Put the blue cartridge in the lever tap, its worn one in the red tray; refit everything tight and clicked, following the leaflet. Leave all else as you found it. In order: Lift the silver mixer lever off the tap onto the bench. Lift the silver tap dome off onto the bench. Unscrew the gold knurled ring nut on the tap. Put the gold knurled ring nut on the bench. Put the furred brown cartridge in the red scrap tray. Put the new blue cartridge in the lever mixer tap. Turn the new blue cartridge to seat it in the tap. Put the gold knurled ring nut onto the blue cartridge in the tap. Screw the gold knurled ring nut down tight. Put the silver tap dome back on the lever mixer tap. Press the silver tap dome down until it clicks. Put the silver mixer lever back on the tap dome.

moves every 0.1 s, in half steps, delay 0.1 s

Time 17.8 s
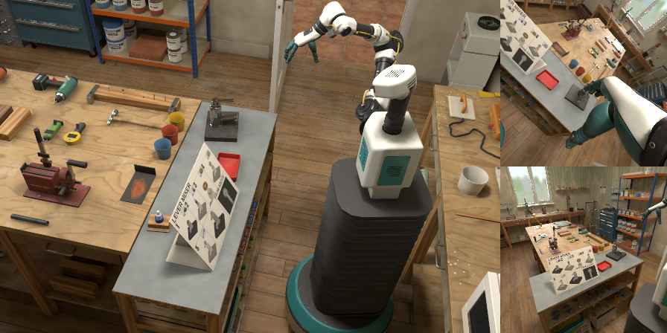C546 R561780657500600499400500498096t515488623i521606624m504606625r487607622l472604602e652772676

hold
hold
hold
B502496499
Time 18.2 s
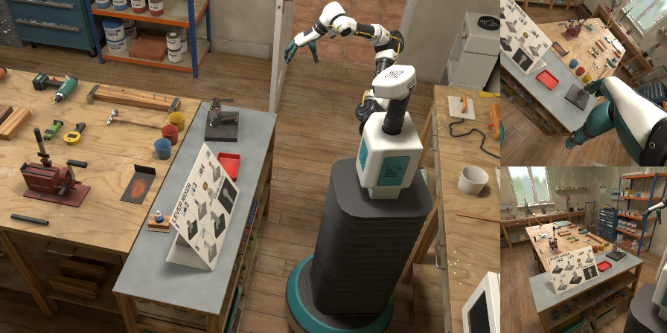C546 R561780657500600500400500498096t515488623i521606624m504606625r487607622l472604602e652772676

B505486496
B510473493
B515460490
B518452488
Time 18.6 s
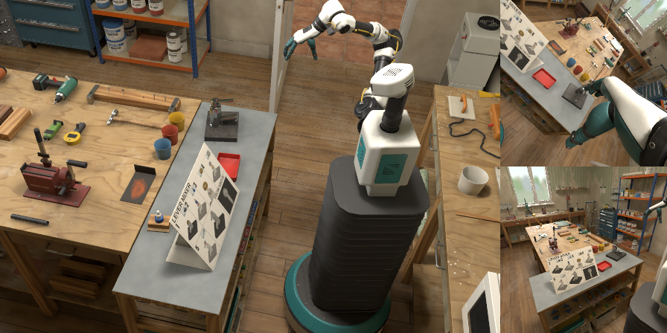C546 R560779663499600500400499499096t515488623i521606624m504606625r487607622l472604602e651773682

B520448487
B519450487
R501494487 B517455488
B513465491
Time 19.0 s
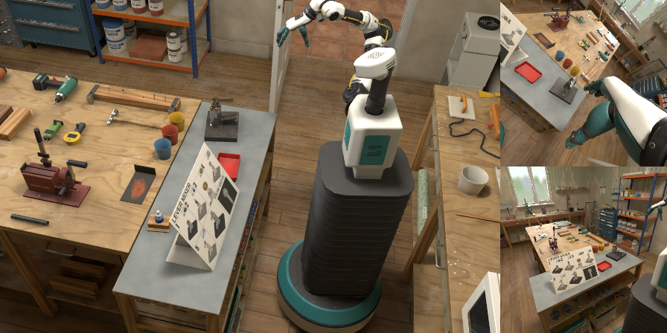C546 R554781690500600499400500503096t515488623i521606624m504606625r487607622l472604602e647773701

B508478494
hold
hold
hold
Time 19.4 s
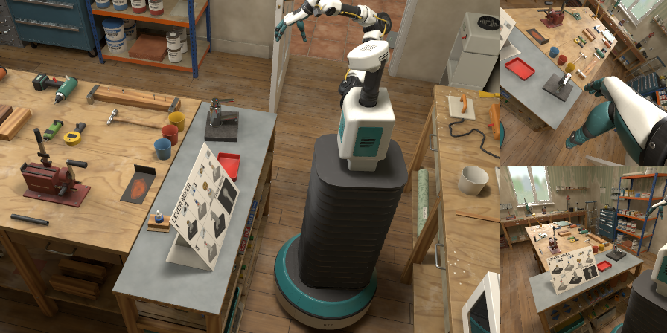C546 R554781698500600499400500504096t515488623i521606624m504606625r487607622l472604602e647770709

hold
R494496509500500500500
hold
hold
